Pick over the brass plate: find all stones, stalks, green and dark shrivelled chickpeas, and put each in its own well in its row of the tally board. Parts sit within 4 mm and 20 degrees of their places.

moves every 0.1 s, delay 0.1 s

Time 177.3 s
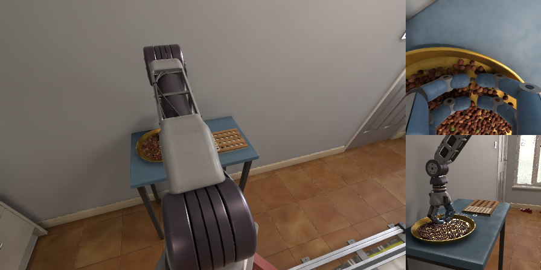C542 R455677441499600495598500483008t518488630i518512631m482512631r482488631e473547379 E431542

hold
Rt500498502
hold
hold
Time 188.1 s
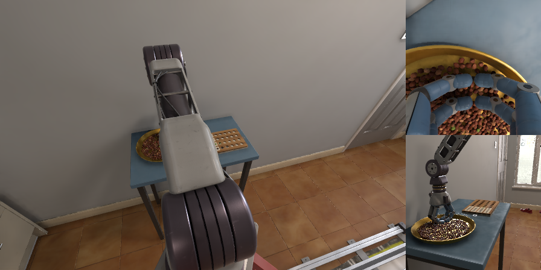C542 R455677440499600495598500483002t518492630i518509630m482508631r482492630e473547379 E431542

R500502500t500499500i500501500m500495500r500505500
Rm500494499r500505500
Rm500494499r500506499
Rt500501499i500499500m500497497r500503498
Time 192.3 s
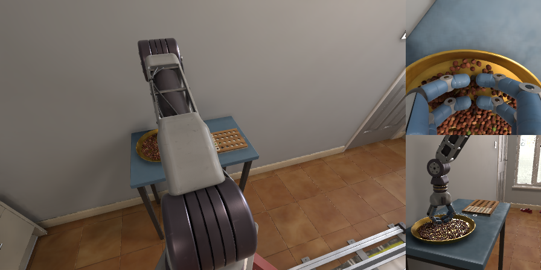C542 R454676440502600503589499454007t518488631i518512630m482512631r482489631e471543377 E431542

hold
hold
hold
hold
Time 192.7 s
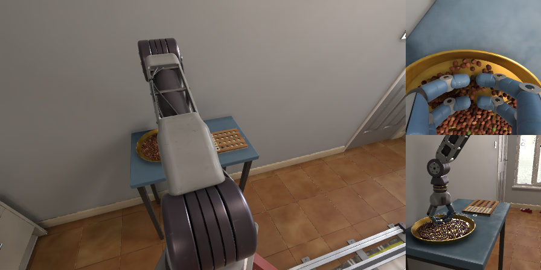C542 R454676440502600503589499454008t518488631i518512631m482512631r482488631e471543377 E431542

hold
hold
hold
hold
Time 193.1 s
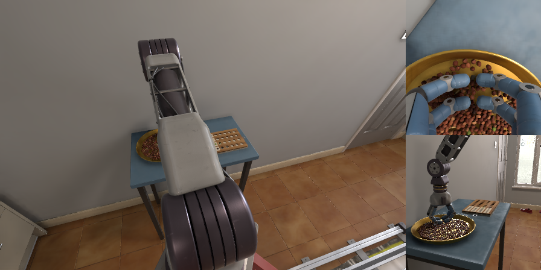C542 R454676440502600503589499454008t518488631i518512631m482512631r482488631e471543377 E431542

hold
hold
hold
R500501500496498502500
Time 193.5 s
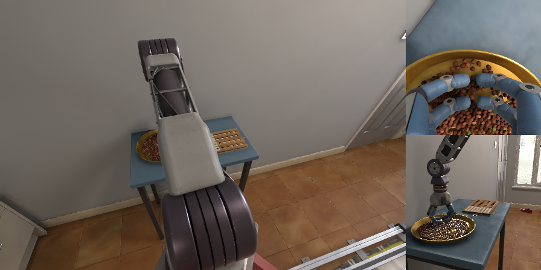C542 R454676440502600503589499454008t518488631i518512631m482512631r482488631e471543377 E431542

R501501500492497504500
R501503501494498503500
R500504501
R499504500499499500500
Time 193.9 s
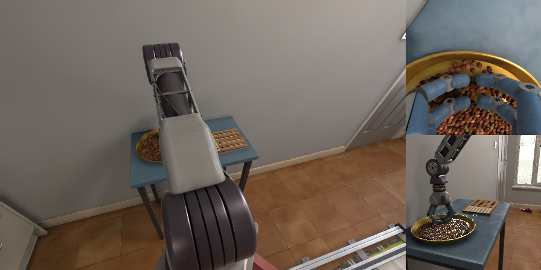C542 R454677440499600496590500457008t518488631i518512631m482512631r482488631e473546379 E431542

R500504499
R500504499500500500500
hold
Rt500499501
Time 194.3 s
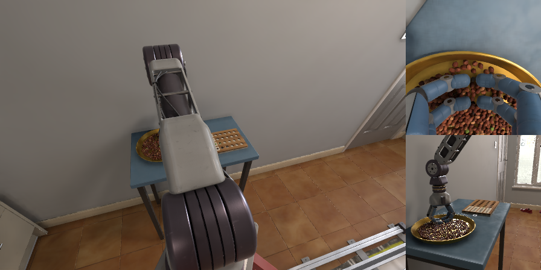C542 R454677440499600496591500458007t518489630i518512630m482512631r482488630e473547379 E431542

Ri500501501
hold
Rt500498501r500499501
Ri500502501
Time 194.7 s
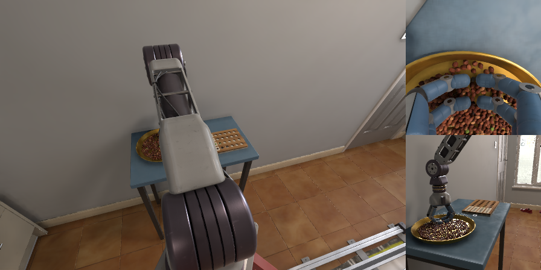C542 R454677440499600496591500458007t518489630i518512630m482512631r482488630e473547379 E431542

hold
Rt500498502
Rr500499502
R500502499i500502502
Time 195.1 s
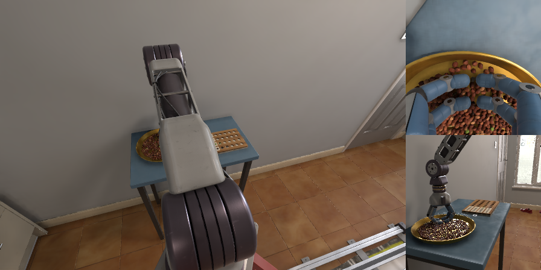C542 R454677440499600496591500458008t518488630i518512630m482512631r482488630e473547379 E431542

R501502499m500499500
Rt500503501i500497501m500496500r500503500
R500502499t500505500i500495500m500495499r500506499
Ri500495500m500495500
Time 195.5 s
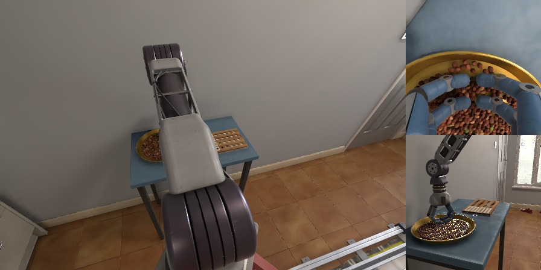C542 R454677440498600496591500458006t518489631i518511631m482510631r482489631e473547379 E431542

Rt500504500i500495500m500495500r500505500
Rt500499500i500499500m500495500r500505500
R500502500i500501500m500495500r500505500
Rm500494499r500506499
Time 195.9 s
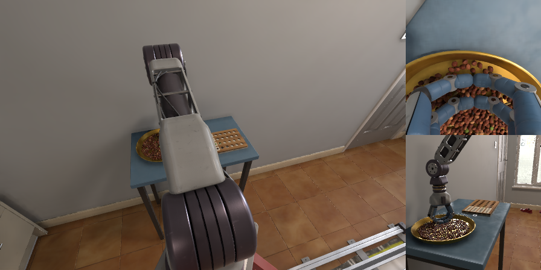C542 R454677440499600496591499458000t518493630i518507630m482507631r482494631e473547379 E431542

Rt500501500i500499500m500497498r500502499
Rt500503499i500496499m500495497r500504497
hold
Rm500495497
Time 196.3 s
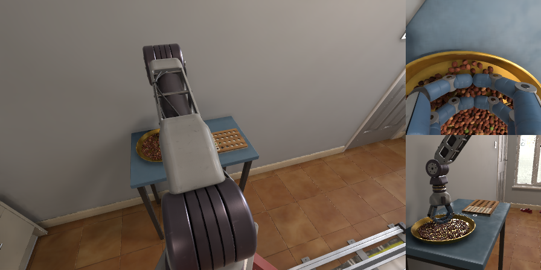C542 R454677440498600495591499458000t518492630i518507630m482506632r482494631e473547379 E431542

hold
hold
R500500500
R500498499
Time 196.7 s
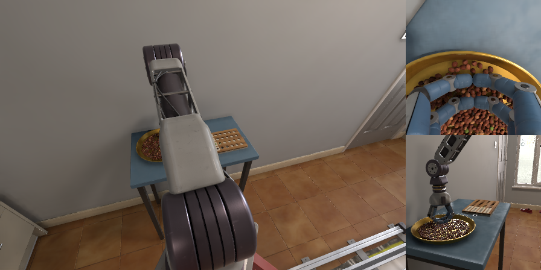C542 R454677440499600496591499458000t518492630i518507630m482506632r482494631e473547379 E431542

R500497499
R500496500
R500493500
R500490500
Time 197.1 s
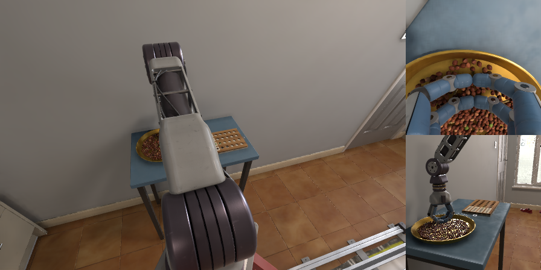C542 R454675440499600495591499458000t518492631i518507631m482506632r482494631e473546378 E431542

R500489500
R500489500
R500493500
hold
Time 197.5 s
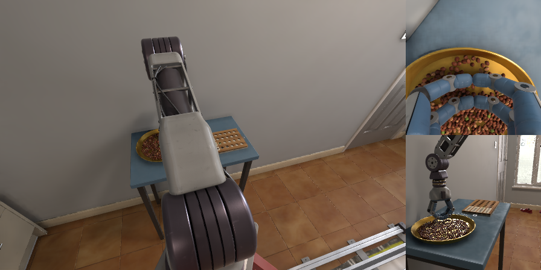C542 R454671440499600496591499458000t518492631i518507631m482506632r482494631e473542377 E431542

hold
hold
hold
R500505500
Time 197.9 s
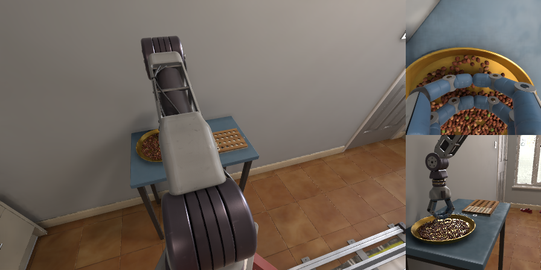C542 R454671440499600495591499458000t518492631i518507631m482506632r482494631e473542377 E431542

R500509500
R500510501
R500509500
R500508500
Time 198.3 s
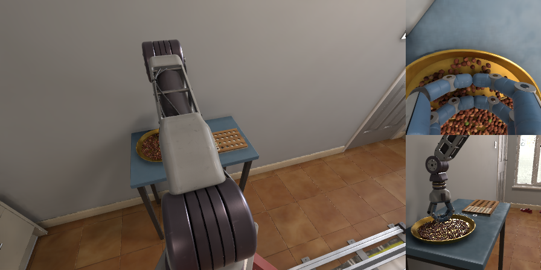C542 R454674440499600495591499458000t518492631i518507631m482506632r482494631e473544378 E431542

R500506500
R500504500
R500503500
Rt500501499i500499499m500498498r500502498
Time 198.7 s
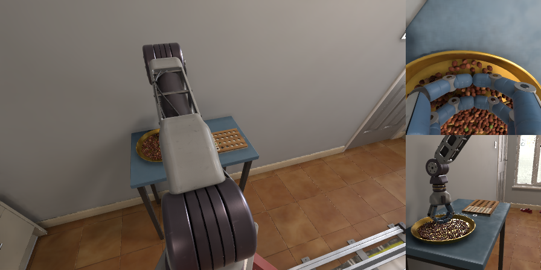C542 R454676440499600495591499458000t518492631i518507631m482506632r482494631e473546379 E431542

Rt500498500i500503500m500503499r500497499
Rt500496500i500505500m500506499r500494499
Ri500506500
Rt500497500i500505500
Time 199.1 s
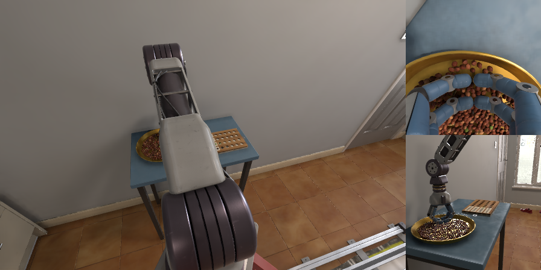C542 R454677440499600496591499458004t518489630i518509630m482510631r482491630e473547379 E431542

Rt500498500
Ri500503501
hold
hold
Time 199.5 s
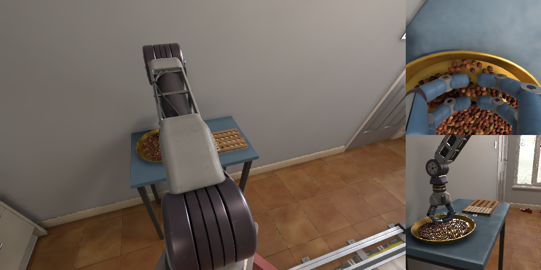C542 R454677440499600496591499458010t518487630i518513630m482512631r482488630e473547379 E431542

Ri500500501
hold
Rt500500501
Rt500501501i500499500
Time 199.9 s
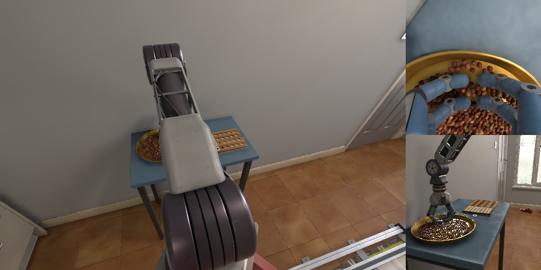C542 R454677440499600496591499458011t518487630i518514631m482512631r482488630e473547379 E431542

hold
Rt500501500
hold
hold
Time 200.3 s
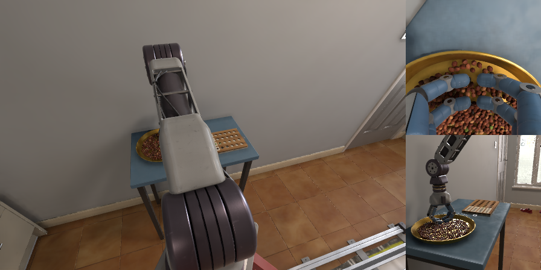C542 R454677440499600496591499458009t518488631i518513631m482512631r482488630e473547379 E431542

hold
R500502500i500499500
R500503500
hold
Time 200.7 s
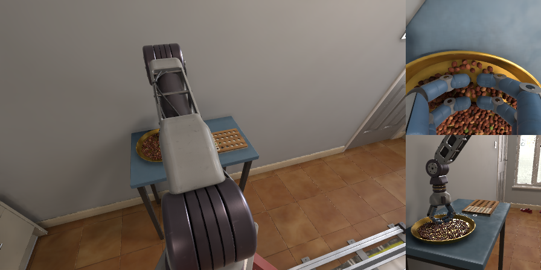C542 R454677440499600496591499458008t518488631i518512631m482512631r482488630e473547379 E431542

R499502500
R498502500r500499501
R497502501
R496502501t500499501i500501501
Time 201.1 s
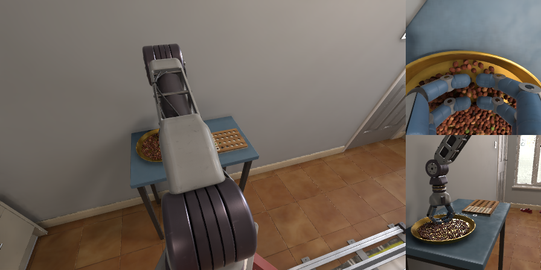C542 R454677440499600496591499458007t518489630i518511630m482512631r482488630e473547379 E431542

R497501501t500498501
hold
R499500500
hold
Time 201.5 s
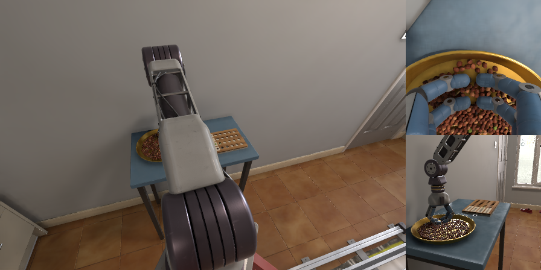C542 R453677441499600496591499458008t518488630i518512631m482512631r482488631e472548379 E431542

Ri500501500
hold
Ri500501500
hold
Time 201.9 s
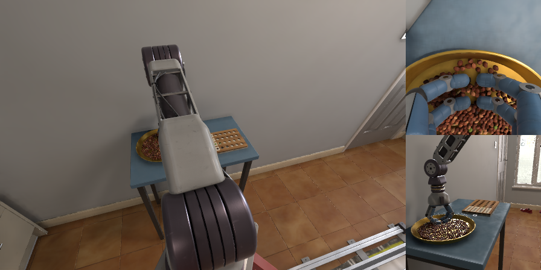C542 R452677441499600496591499458009t518487631i518512631m482512631r482488631e472548379 E431542

hold
hold
hold
hold
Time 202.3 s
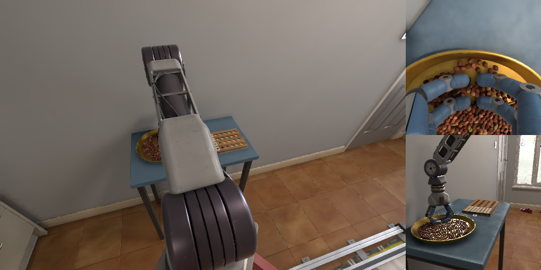C542 R452677441499600496591499458009t518487631i518513631m482512631r482488631e472548379 E431542

Rt500503500i500497500m500497500r500503500
Rt500505500i500495500m500495500r500505500
Rt500505500i500495500m500495500r500505500
Rt500504500i500495500m500495500r500505500
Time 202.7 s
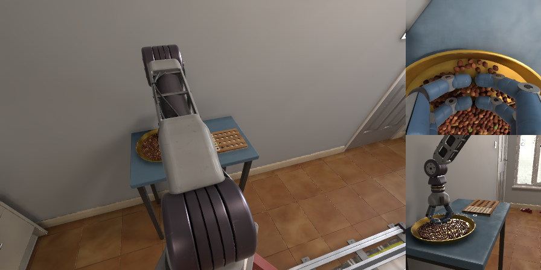C542 R452677441499600496591499458003t518491630i518509631m482509631r482491631e472548379 E431542

Rt500504500i500495500m500495500r500505500
Rt500504500i500499500m500495500r500505500
Rt500505499m500494499r500506499
Rt500505499i500500499m500494499r500506499
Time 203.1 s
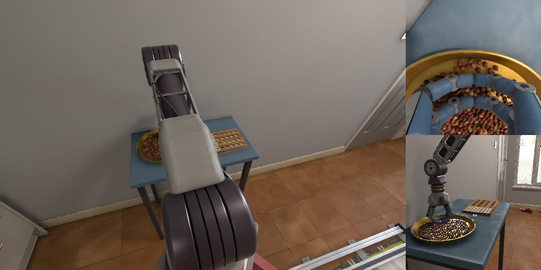C542 R452677441499600496591499458000t518494631i518507631m482506632r482494632e472548379 E431542

Rt500505499
Rt500502498i500494497m500494496r500506496
R500500500t500502498i500493497m500493495
R500498500r500507496
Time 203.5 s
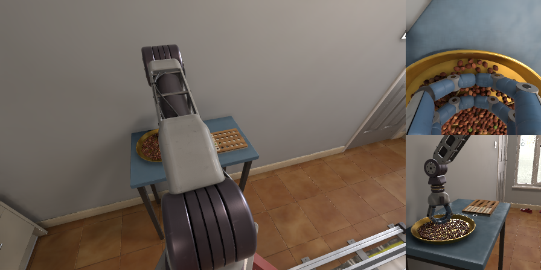C542 R452677441499600496591499458000t518496631i518509631m482506633r482494633e472547379 E431542

R500496500
R500493500
R500490500
R500488500
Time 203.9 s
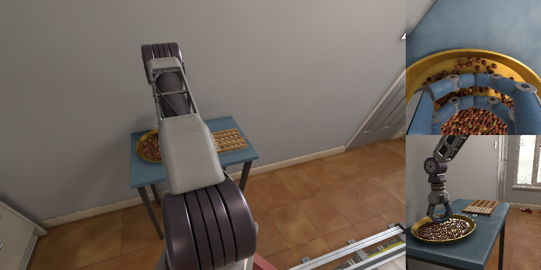C542 R452674441499600495591499458000t518496631i518508631m482506632r482494632e472546378 E431542

R500489501
hold
Rt500502499i500495498m500496497r500504497
hold
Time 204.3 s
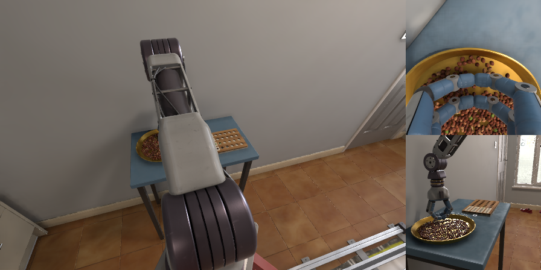C542 R452671441499600496591499458000t518496631i518508631m482506632r482494632e472543377 E431542

hold
hold
Rt500502498
hold
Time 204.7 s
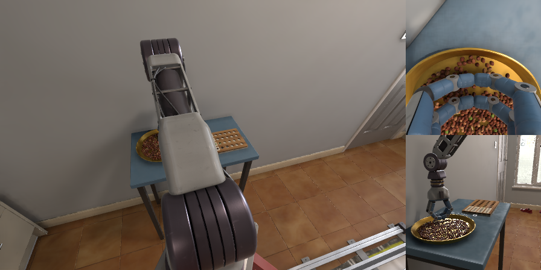C542 R452671441499600495591499458000t518496631i518508632m482506632r482494632e472543377 E431542

Rm500495497
Rr500505497
Ri500495497
hold
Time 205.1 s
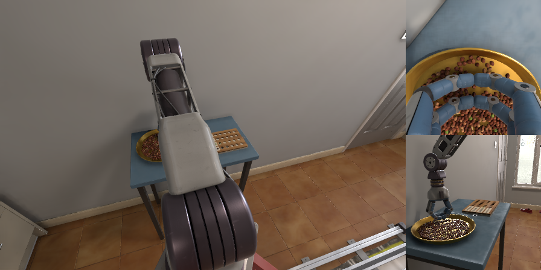C542 R452671441499600495591499458000t518495631i518507631m482506632r482494632e472543377 E431542

Rt500503498
hold
hold
hold
